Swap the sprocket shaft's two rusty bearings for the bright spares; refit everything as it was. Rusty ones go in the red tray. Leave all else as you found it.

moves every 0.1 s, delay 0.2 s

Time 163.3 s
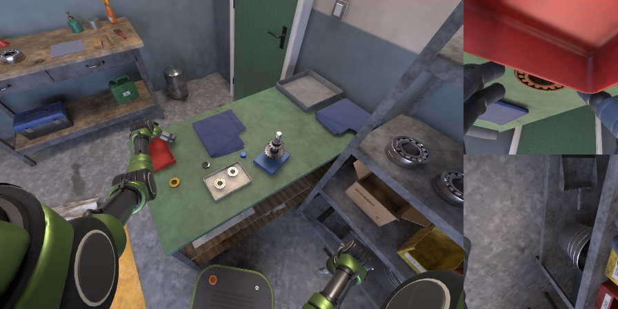C554 R608729278532591528569458558126t500425646i512574647m488574647e538653217 L412698424543582537424511564064t500542645i512460646m488460646e427629312

hold
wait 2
L501490499
L501480499
L500472500
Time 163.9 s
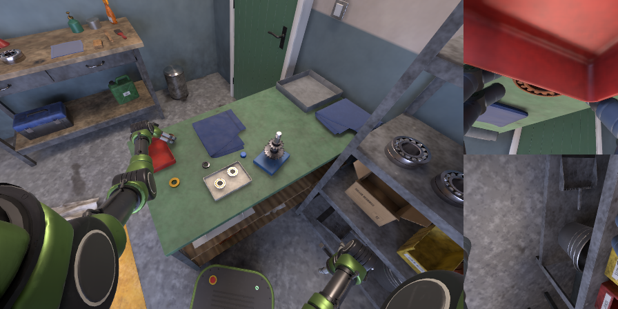C554 R608729278532591528569458558126t500425646i512574647m488574647e538653217 L412698424543582537424511564064t500542645i512460646m488460646e427630312

L500473499
L500480499
hold
L501495499
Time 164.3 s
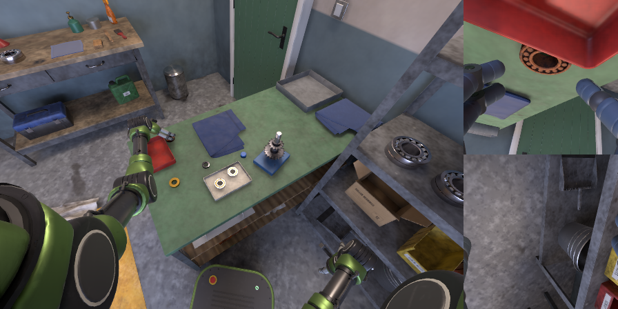C554 R608729278532591528569458558126t500425646i512574647m488574647e538653218 L412690424543582537424511564064t500542645i512460646m488460646e428631311

hold
hold
hold
L501506499
L501513499501500499500
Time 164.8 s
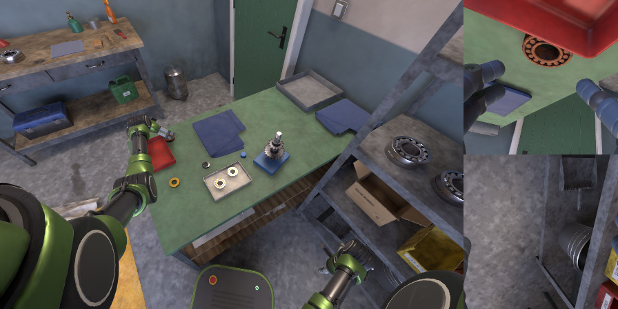C554 R608729278532591528569458558126t500425646i512574647m488574647e538653218 L412690424543582537424511564064t500542645i512460646m488460646e428631310

L501519499
L500520499
L500518499
L500514499
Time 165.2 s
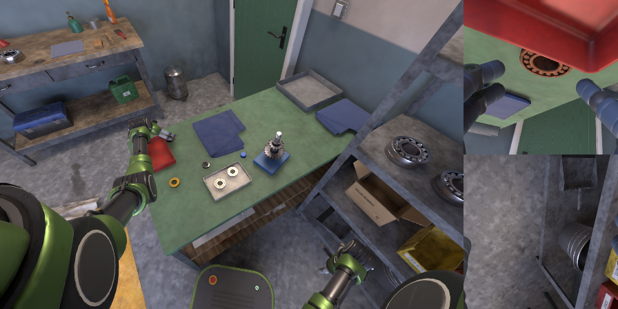C554 R608729278532591528569458558126t500425646i512574647m488574647e538653218 L413695425544582538424511564064t500542645i512460646m488460646e427631311

hold
L500503499
hold
hold
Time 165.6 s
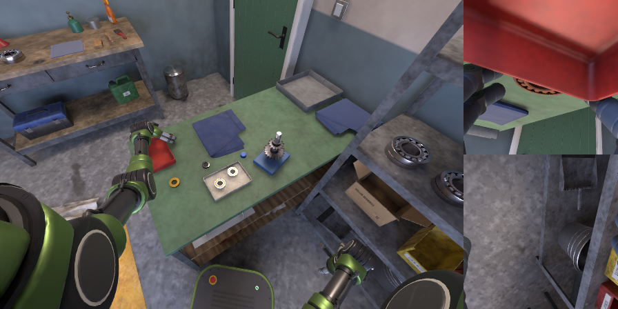C554 R608729278532591528569458558126t500425646i512574647m488574647e538653218 L412699425544582538424511564064t500542645i512460646m488460646e427630312

hold
L501490499
L501480499
L501473499
L501473498
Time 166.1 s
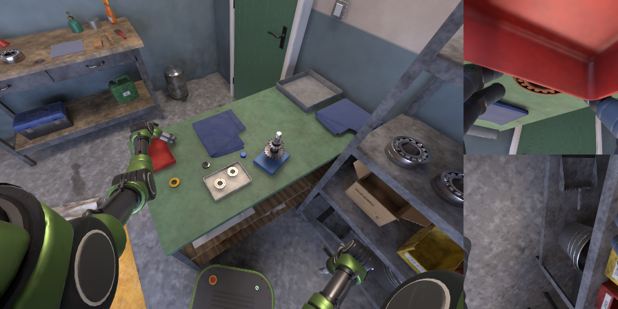C554 R608729278532591528569458558126t500425646i512574647m488574647e538653217 L412695425544582538424511564064t500542645i512460646m488460646e427630312

L501480498
hold
hold
hold
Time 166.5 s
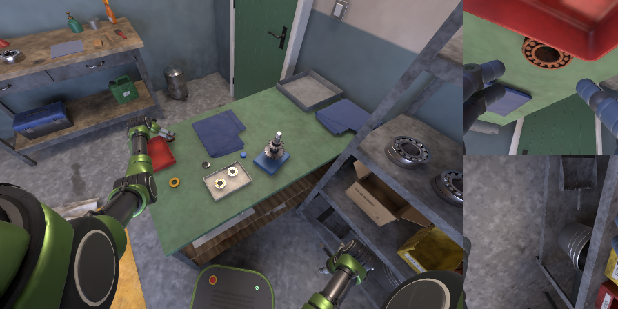C554 R608729278532591528569458558126t500425646i512574647m488574647e538653218 L412690424544582538424511564064t500542645i512460646m488460646e428632310

hold
L500506499
L500513500
L500519500
L500520500500500501500
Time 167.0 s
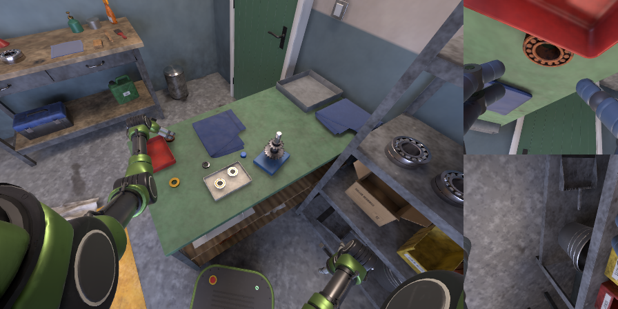C554 R608729278532591528569458558126t500425646i512574647m488574647e538653218 L412691424544582538424511564064t500542645i512460646m488460646e427631311

L500518499
L501514498
L501508498
hold
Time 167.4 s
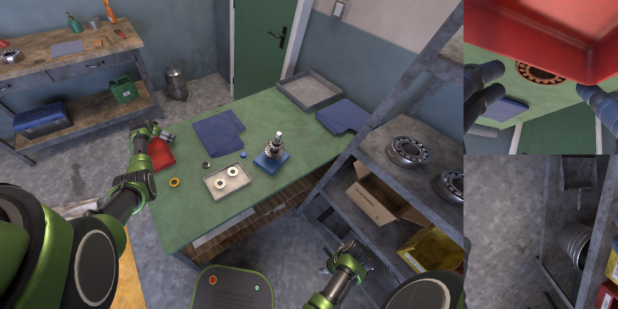C554 R608729278532591528569458558126t500425646i512574647m488574647e538653217 L412697425543582537424511564064t500542645i512460646m488460646e427630312

hold
hold
L500490499
L500480499
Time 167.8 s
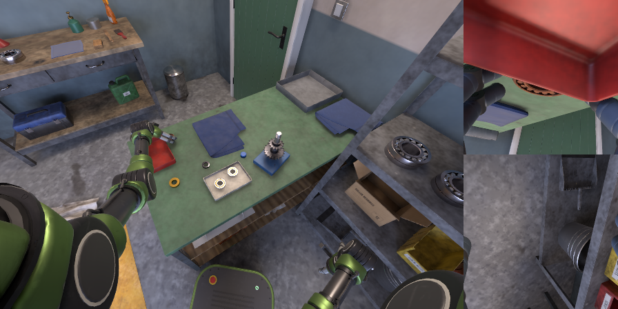C554 R608729278532591528569458558126t500425646i512574647m488574647e538653218 L412699425543582538424511564064t500542645i512460646m488460646e427630312

L500473499
L501473499
L501480499
hold
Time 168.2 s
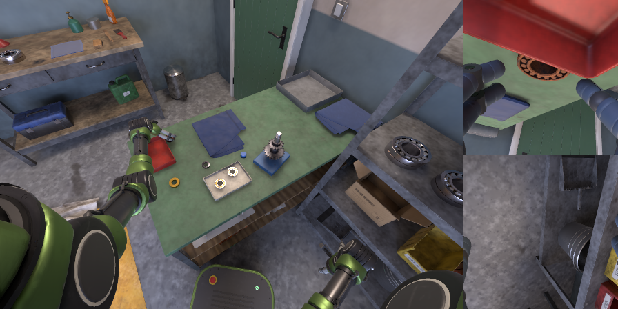C554 R608729278532591528569458558126t500425646i512574647m488574647e538653218 L412691425543582538424511564064t500542645i512460646m488460646e428631311

hold
L500498499
hold
hold
L500506498
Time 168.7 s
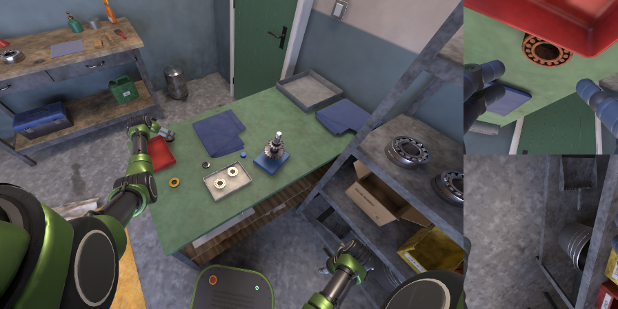C554 R608729278532591528569458558126t500425646i512574647m488574647e538653218 L412690425543582537424511564064t500542645i512460646m488460646e428631310

L500513498
L500519499
L500520499
L500518499
L500514498
